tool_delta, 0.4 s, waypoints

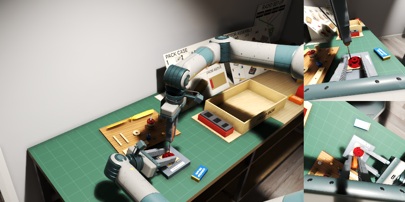R 105 711 828, 0 100 0, -46 0 -89, 20. L 99 787 802, 70 37 61, 66 0 -75, 45. Base. Camera 835, 3 56 83, 100 -5 0

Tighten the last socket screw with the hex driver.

R500500502500500618480 L499500501500499500500 B500500500
